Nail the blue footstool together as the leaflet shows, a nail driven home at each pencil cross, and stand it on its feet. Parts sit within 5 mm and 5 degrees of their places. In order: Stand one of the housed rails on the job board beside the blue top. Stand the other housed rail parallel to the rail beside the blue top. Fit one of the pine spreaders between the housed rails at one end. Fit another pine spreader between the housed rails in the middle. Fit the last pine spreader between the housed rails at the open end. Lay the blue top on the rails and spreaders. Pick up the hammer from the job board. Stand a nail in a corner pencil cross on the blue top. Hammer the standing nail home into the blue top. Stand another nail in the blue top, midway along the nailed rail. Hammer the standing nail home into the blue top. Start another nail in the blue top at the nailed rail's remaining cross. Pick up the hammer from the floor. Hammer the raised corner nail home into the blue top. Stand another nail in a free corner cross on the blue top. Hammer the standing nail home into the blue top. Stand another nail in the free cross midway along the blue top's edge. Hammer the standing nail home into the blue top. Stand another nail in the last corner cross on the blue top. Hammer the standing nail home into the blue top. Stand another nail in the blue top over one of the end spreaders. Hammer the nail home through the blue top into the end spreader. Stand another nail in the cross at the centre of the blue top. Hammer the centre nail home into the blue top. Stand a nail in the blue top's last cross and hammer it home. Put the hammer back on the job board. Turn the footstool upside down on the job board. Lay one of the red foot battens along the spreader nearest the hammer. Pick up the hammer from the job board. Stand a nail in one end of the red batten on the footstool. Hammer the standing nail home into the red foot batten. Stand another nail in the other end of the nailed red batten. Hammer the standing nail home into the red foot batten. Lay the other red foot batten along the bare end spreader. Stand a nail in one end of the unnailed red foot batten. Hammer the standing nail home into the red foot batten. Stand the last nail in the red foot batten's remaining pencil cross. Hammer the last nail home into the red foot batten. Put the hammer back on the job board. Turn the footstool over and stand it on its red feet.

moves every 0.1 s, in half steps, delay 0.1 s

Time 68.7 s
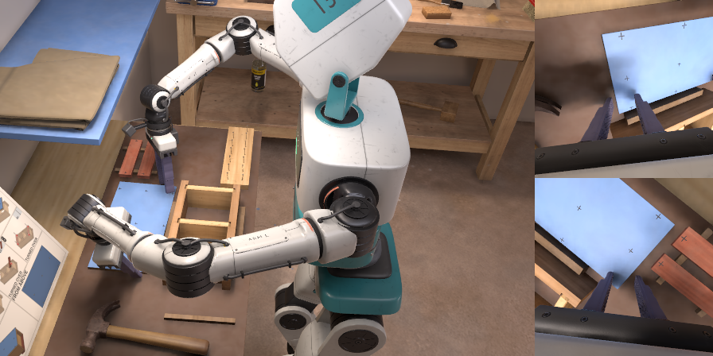C542 R448781549507598484457518589045e497693607 L441779477527592528506470595044e478700411

R499502484 L500500515
R498502482 L500500513
R498502482 L500500515
R497502478 L502500518
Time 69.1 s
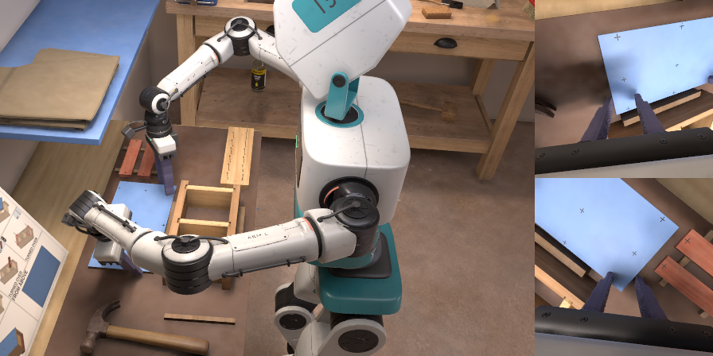C542 R448781547507599485458516589046e495693605 L441779479527593526506471596046e478700413

L502500518
R498500480494496500500 L502500518
hold
hold
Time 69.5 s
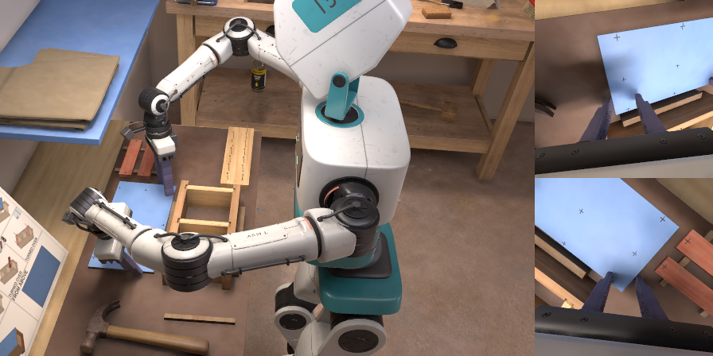C542 R448781547508599486458516589047e495693605 L441779479527593525505473596047e478700414

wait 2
R498498480 L502496518
R498480480 L502480518
R500458479 L502458518508502499507
R500438481 L502438518
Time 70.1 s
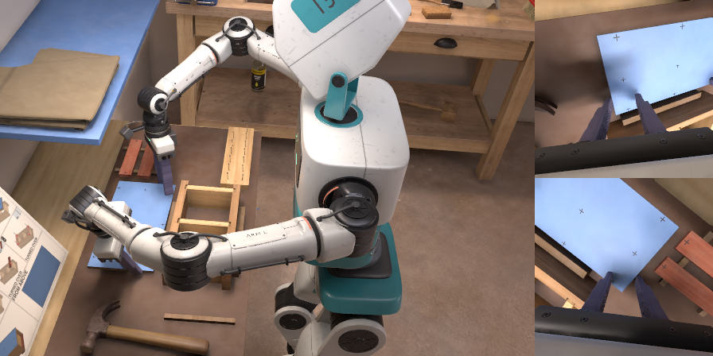C542 R447778546508599486458516589047e495691605 L440776479527593525506473596047e478698413

R500430481494496502500 L504432520
R498430482 L504432520
R498438482 L504440520509502501500
R500460481 L504462520
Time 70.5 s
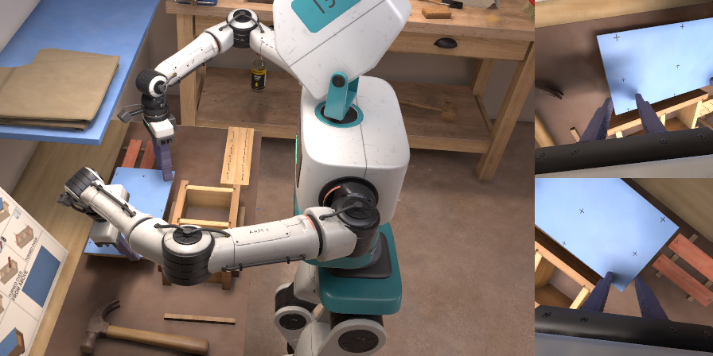C542 R448765546508599487458516589047e497686606 L440763479526593525506473596047e478693412

R500482481494496502507
R498494482
hold
L505494522
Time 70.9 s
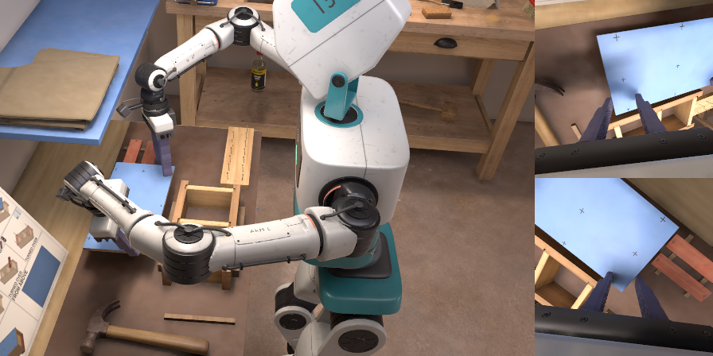C542 R448763546508599487458515589047e497685606 L440762479526593525506473596048e478692412

hold
hold
R498482482493496504500 L502480520
R498460482492496507500 L504456520508502504500
R510446480490496509500 L514436519505502509500
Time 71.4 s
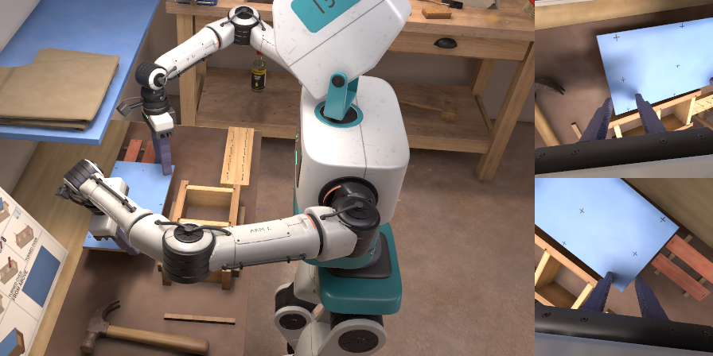C542 R447760546506599487458515589047e498684607 L440758479525594525506473596048e479690411

R528444474490496509500 L534436514505500509500
R547458470490496507500 L555452508
R568476464 L575474499
R584490461 L587490497508502499500
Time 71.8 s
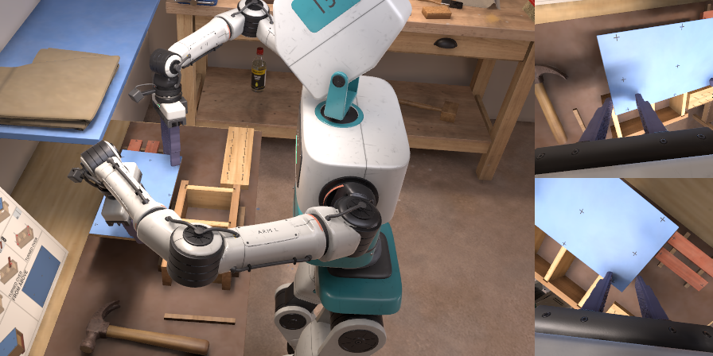C542 R457752544502599485457515589048e504681612 L450749476520595523507475597048e484685402

R590494459 L593494496
R588492461494494500500 L593494496
R587494462 L593494496
R587496462 L592496494
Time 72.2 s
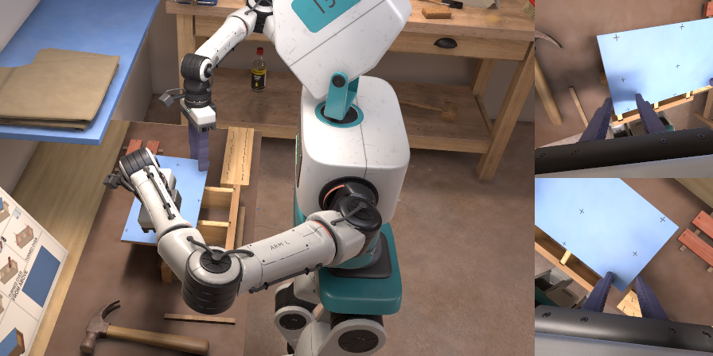C542 R476752539502599485457514589048e509680616 L470748472520595523507475597048e491685390

R587494462 L591496494
R575500466 L581502497508500498500
R554514470 L558514503
R529530478 L532528509
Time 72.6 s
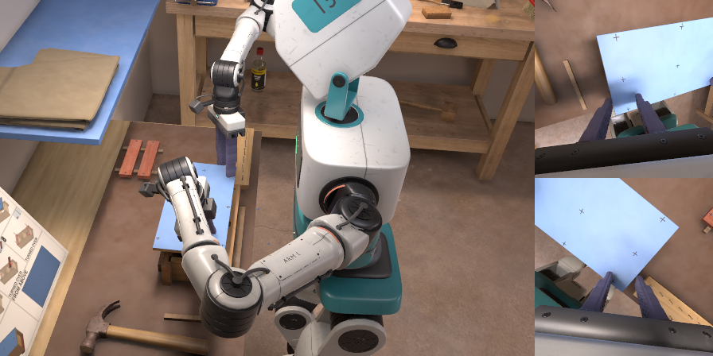C542 R492754535502599485456514589048e510680617 L486750468520595523506475597048e498687382

R509540482 L512540513
R501534485 L505534515
L503516516
R500500485
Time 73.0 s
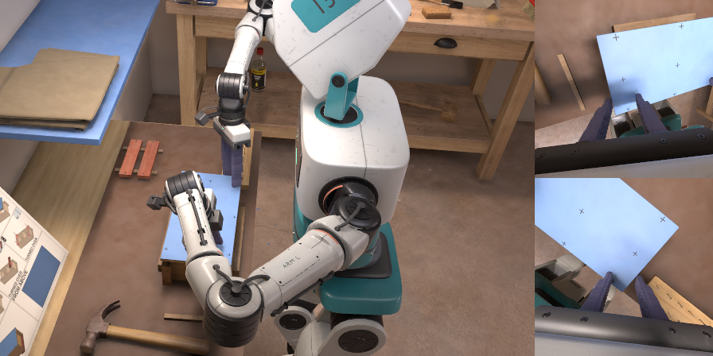C542 R493761535503599485456515589048e509684617 L487757467521595523506475597048e498690381

hold
hold
R498502486 L500504515
R496510487494496502500 L499516515511502501500
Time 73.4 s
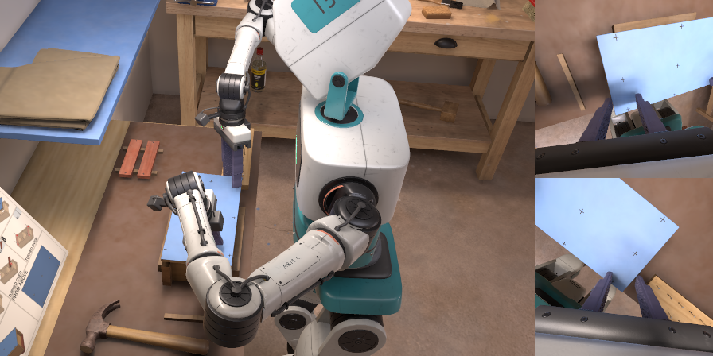C542 R493761535503599485456515589048e509684617 L487757467521595523506475597048e498690381

R496516487 L499520515
R495516485 L499518515
R497510484495496504500 L500512515
hold
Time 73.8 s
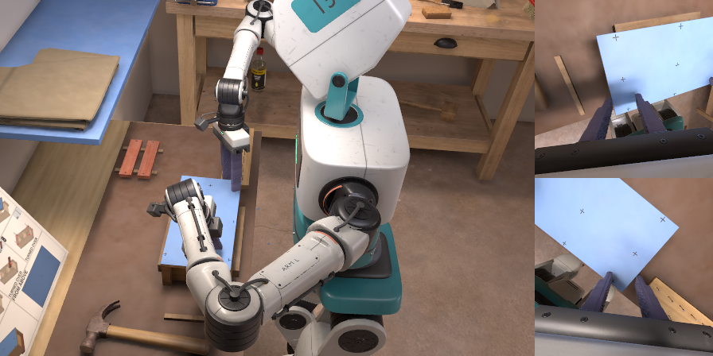C542 R493764535503599485456515589048e508685617 L487762467521595524506474596048e498692381

hold
R497502490 L499498511
R498500494 L500494506
R497492499 L499488503
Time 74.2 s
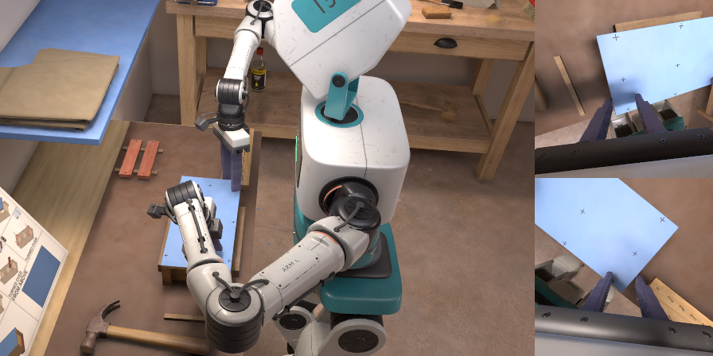C542 R493764535503599484456515588047e509685618 L487762467521594525507473596046e499693380

R499484503 L500480500
R500470506 L501470496
R501462510 L499462490502500499500
R500458513 L500460487
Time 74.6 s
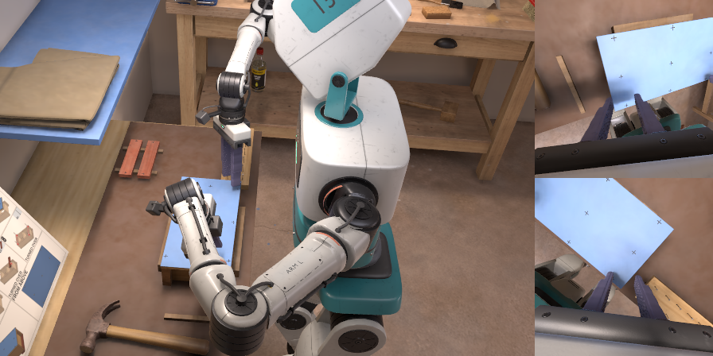C542 R493758537502599483454516588044e512684620 L487756466521594527507471595044e501691378

R500462513 L498462488
R501476508 L499476492
hold
hold
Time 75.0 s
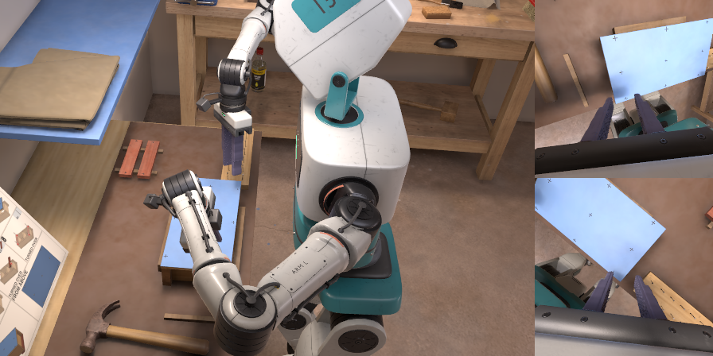C542 R493753538502599483454516588044e515683621 L487750464521594528507471595044e503689377

hold
hold
B506500500
B513500500
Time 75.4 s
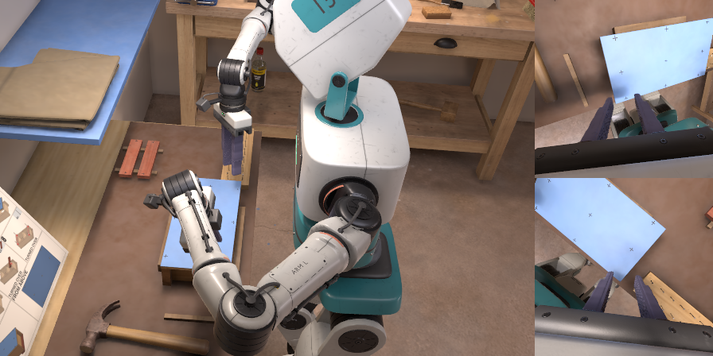C542 R493753538502599483454516588044e514683621 L486750464521594527507471595044e502689377

B515500500
B509500500
hold
R504498499500500500500
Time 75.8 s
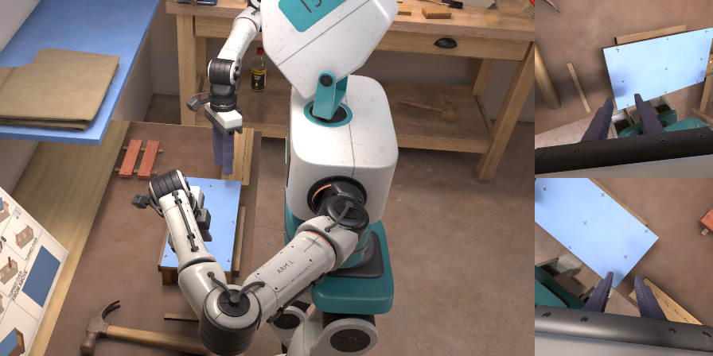C542 R488753538502599483454516588044e510683621 L481750464521594527507471595044e498689377

hold
L498500501
hold
hold
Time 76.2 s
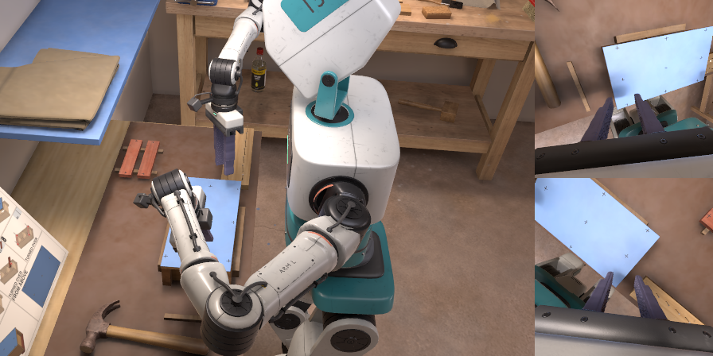C542 R488753538502599483454516588044e510683621 L482750464521594527507471595044e498689377

hold
L495502497
L479508486497500503500
L457516470494502506500
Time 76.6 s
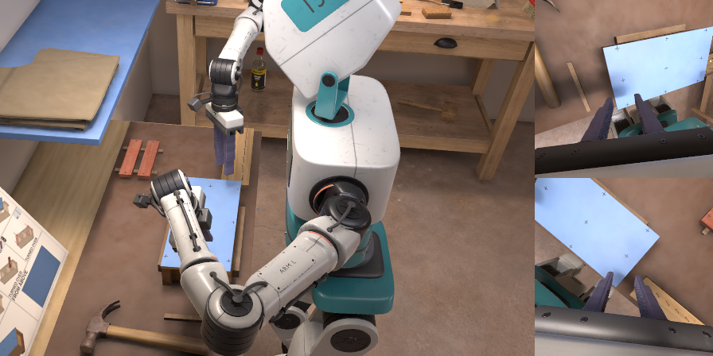C542 R488753538502599483454516588044e510683621 L480751463520594527507472596044e498690377

L433526454490504507500
L417532444487502511500
L412534440485502513500
L409534437485504513512e488502510
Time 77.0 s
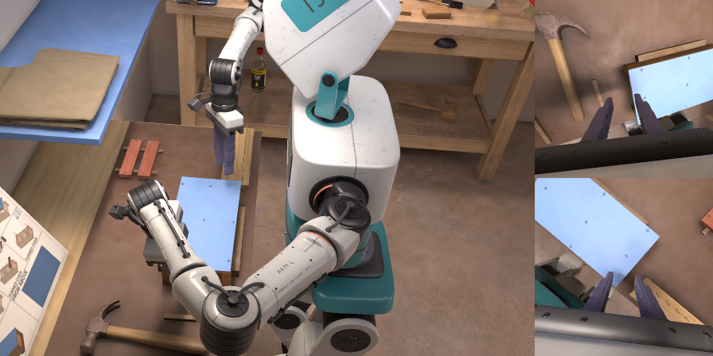C542 R488753538502599483454516588044e510683621 L463757452514597518511481597044e497691378

L407534437485504513500e485500513
L407534437485504513500e485502513
L409534437485502513500
L412532440485502513500
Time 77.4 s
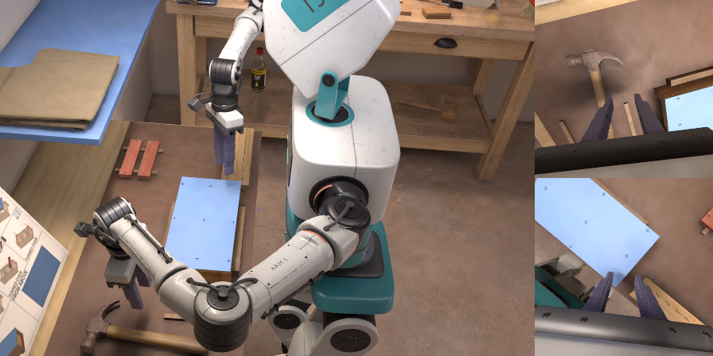C542 R488753538502599483454516588044e510683621 L443765438506600508514492599056e493692381

L425526450487502512500
L442518464490502509500
L468510479494502506500
L489504493
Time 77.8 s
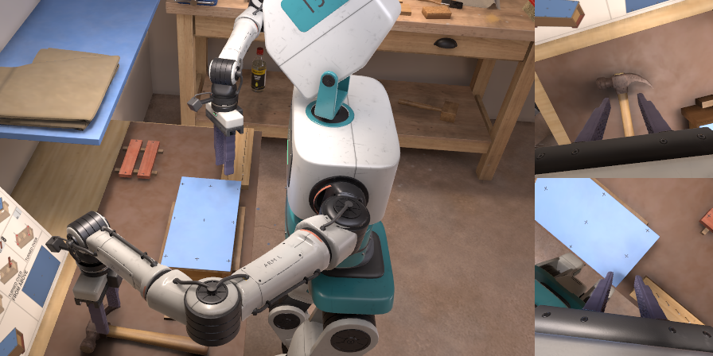C542 R488753538502599483454516588044e510683621 L431769430501600500516499599056e490694384

hold
hold
L499518503500498500497
L497536503500496500496
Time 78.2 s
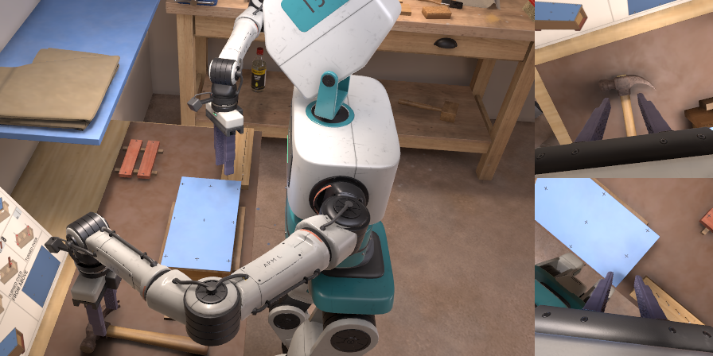C542 R488753538502599483454516588044e510683621 L431770430500600500516500599056e490694384

L497546503501496502500
L496544501501496502500
L498540501e495512504
L500536500e494506506
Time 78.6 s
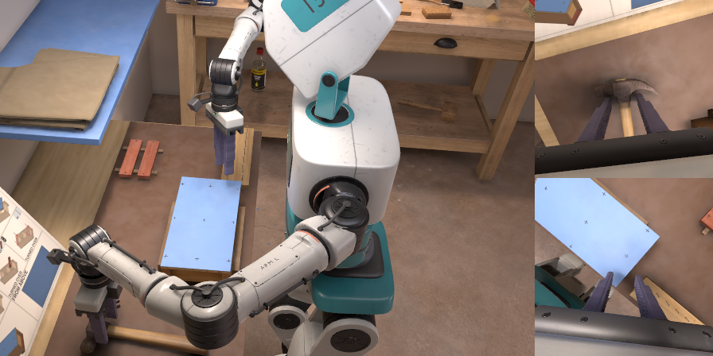C542 R488753538502599483454516588044e510683621 L430780430500600500513500599052e489698385

L501520502
hold
L500500500
hold
L500500500500500500460
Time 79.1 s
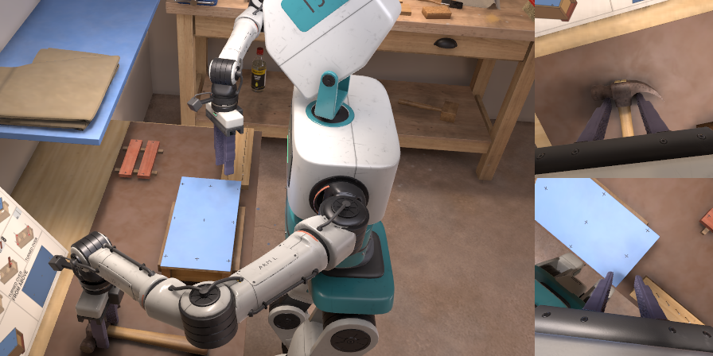C542 R488753538502599483454516588044e510682621 L430783430500600500513500599052e489698385

L500500500500500500460
L500500500500500500460
hold
L500500500500500500460
L500500500500500500469
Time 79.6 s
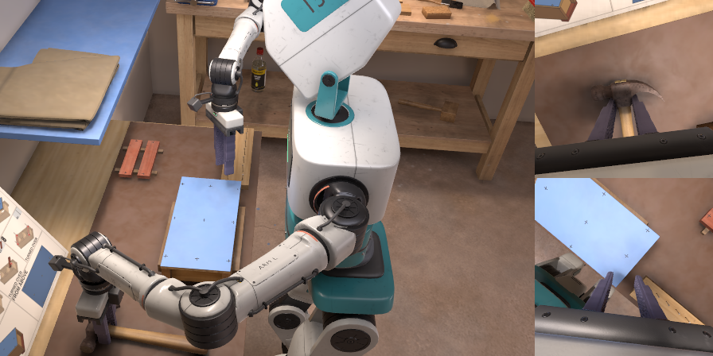C542 R488753538502599483454516588044e510682621 L430783430500600500513500599031e489698385

L500496500
L500474500
L500444500
L498410501
L501392502502500499500
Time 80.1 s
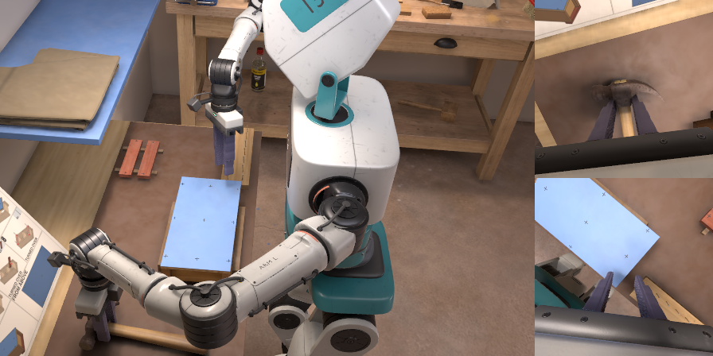C542 R488753538502599483454516588044e510683621 L430775430500600500513500599031e490695384

L504400511508500499500
L507422523516500499500
L513448536525498500500e516490484
L518462545534496500500e526500475
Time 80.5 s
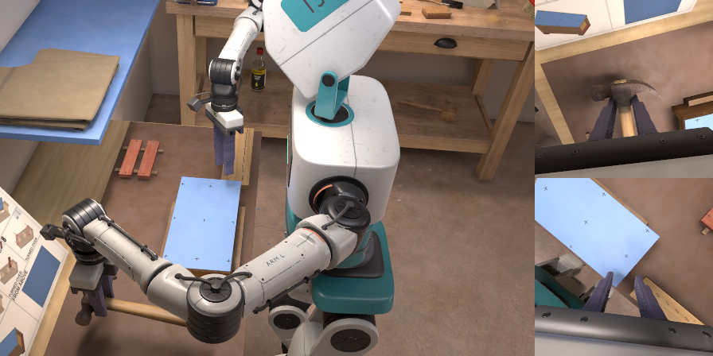C542 R488753538502599483454516588044e510682621 L432756434500600509513491599031e493690382

L520468548537496499500e526508475
L520470548537498499500e528514474
L520470548538496501500e529514474
L520468548537496499500e528514476
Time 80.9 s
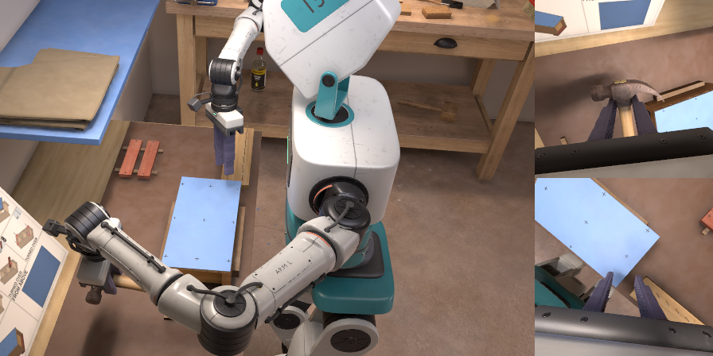C542 R488753538502599483454516588044e510683621 L436750444500593536511464593031e499693376

L520468548537496499500e525518479
L518472549537496499500e529520478
L517472547538494501500e527518481
L519470546537494499500e527516481
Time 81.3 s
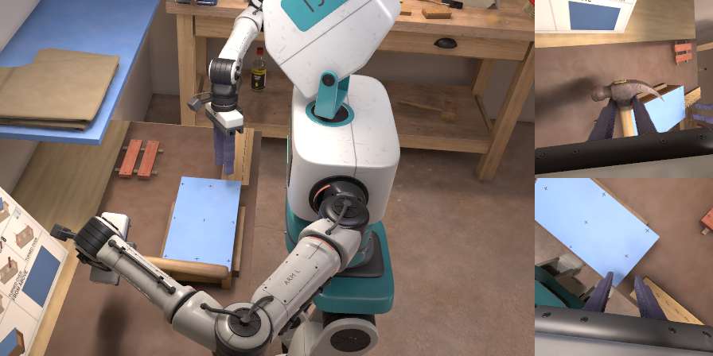C542 R488753538502599483454516588044e510683621 L440744455498580561507440579031e504697372

L518470545537496499500
L516470545539496498500
L516470545539494498500
L518470545537494499500
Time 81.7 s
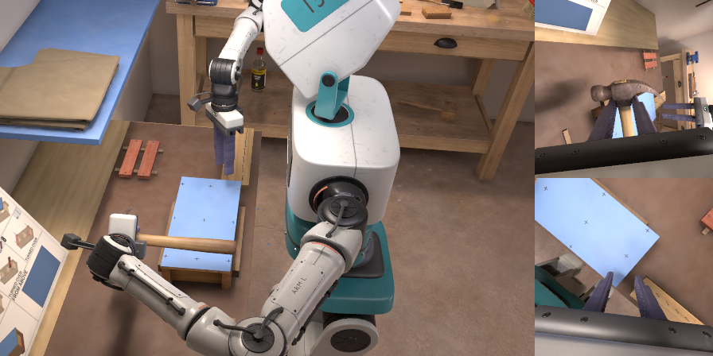C542 R488753538502599483454516588044e510683621 L443738465496559581504419559031e510701369

L518470545538494501500
L518470545538496501500
L520470542537496499500
L519468540537496499500
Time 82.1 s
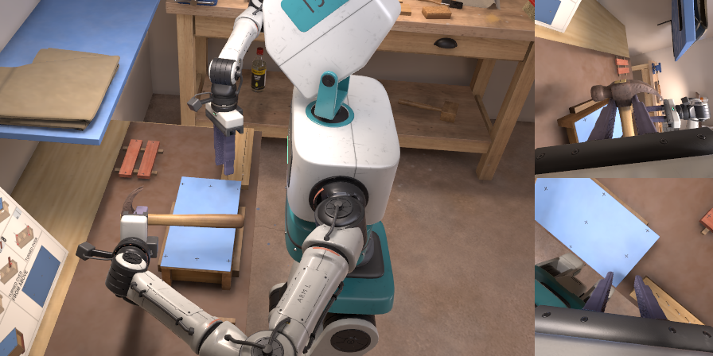C542 R488753538502599483454516588044e510683621 L447732475492534594502406534031e514707367

L517468541537496499500e511548503
L517470539535496499500e511560507
L514476531531496499500e509554510
L511478522523496499500e507542510
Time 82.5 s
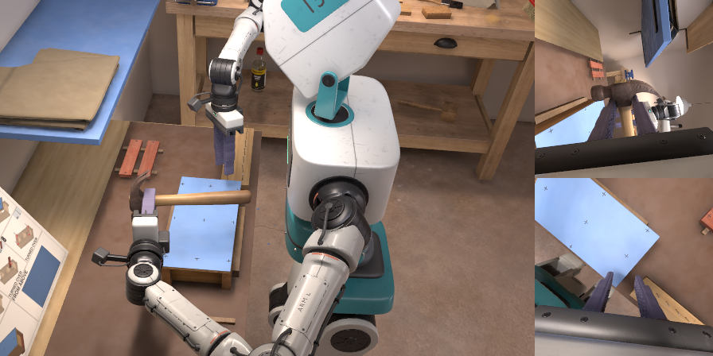C542 R488753538502599483454516588044e510683621 L451726483489508599501400508031e516718368

L506486513512498498500
L504494505
hold
hold
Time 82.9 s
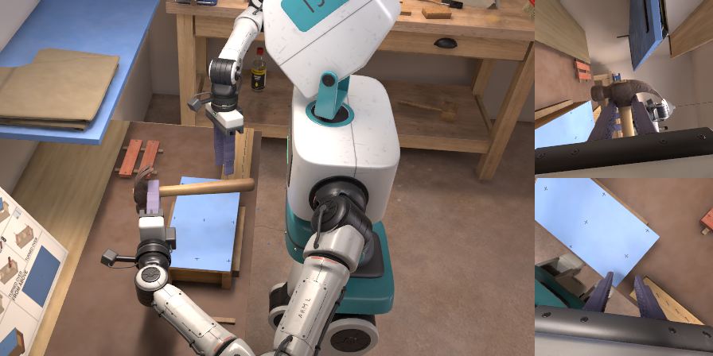C542 R488753538502599483454516588044e510682621 L452724485488501599500400501031e517721369

hold
R494504521495498506500 L500498500503500501500
R484510543490494514500
R481516565486492521500
R481518579483492524500
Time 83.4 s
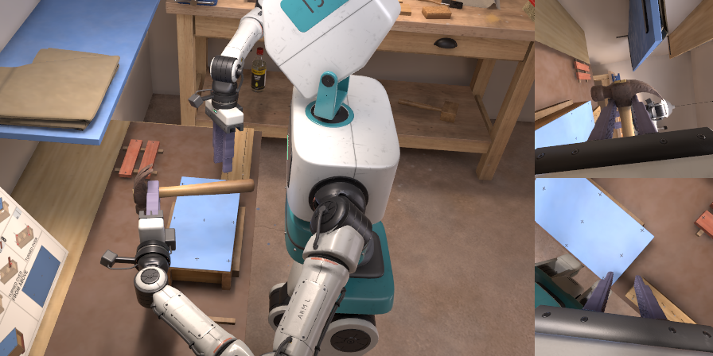C542 R486755544496597478451517585044e524689629 L451725485488500599500400500031e517721369

R490518589481490527500
R504516591482490529500
R523514585482490529500
R538512574481490527500e690556465
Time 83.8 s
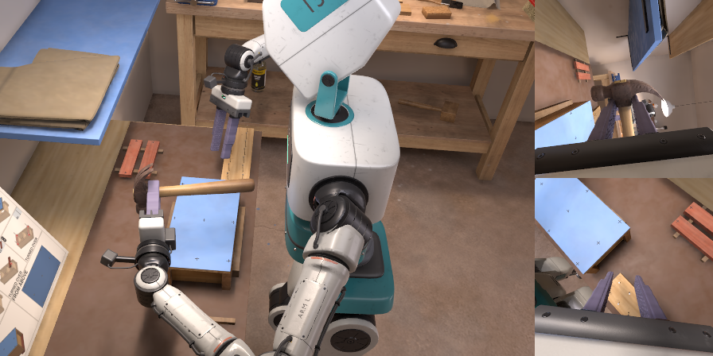C542 R485758564479591463441518579044e564701634 L452725485488500599500400500031e517721369

R548508565481490527500e670558440
R549506562482488529489e646554424
R543506568482488529500e611544425
R532506574479488528480e571540440
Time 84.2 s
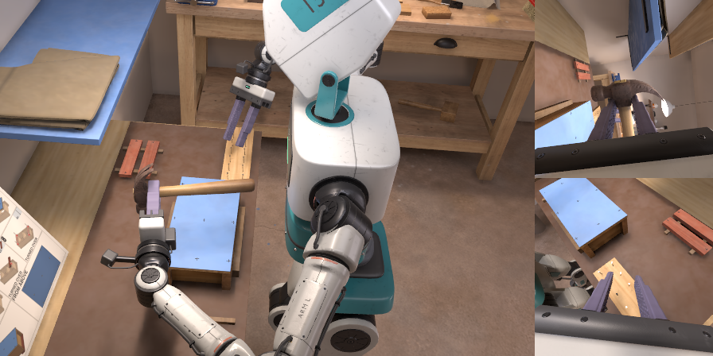C542 R495760578464578449432516571044e596713619 L452725485488500599500400500031e517721369

R522508577481490527500e539542456
R518512578481490527500e514542472
R519518580482488529500e496540487
R519524580482488529500e483538499
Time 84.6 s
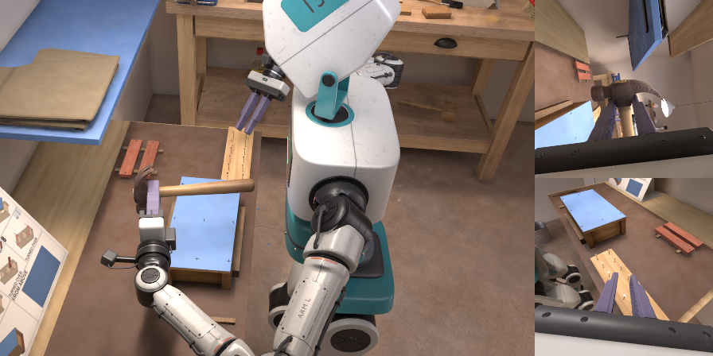C542 R500762595454560434424511564024e601722612 L452725485488500599500400500031e517721369

R518526578481490527500e468538510
R518526576483490526500e459536515
R516522564486492521500
R513516546490494516500
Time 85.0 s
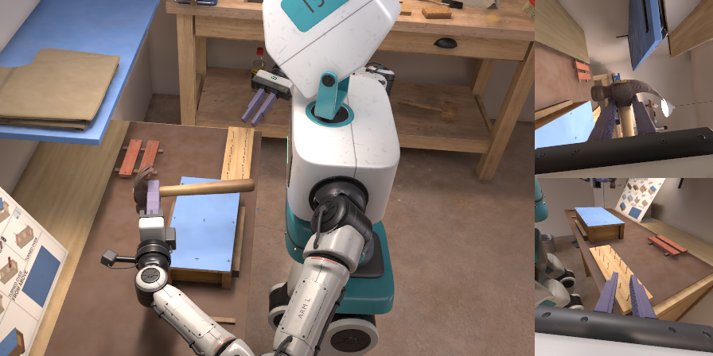C542 R504768612449539424418503557024e593730614 L452725485488500599500400500031e517721369

R506508525496496508500
R502504508501498502500
hold
R500500500
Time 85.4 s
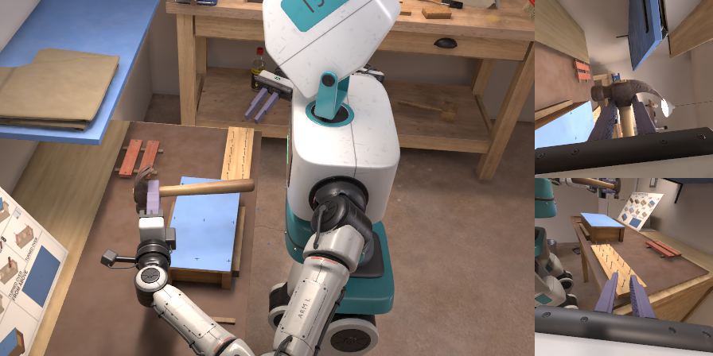C542 R505769616449534421416500554024e590731616 L452725485488500599500400500031e517721369

hold
Re496516493
Re492530488
Re491532486
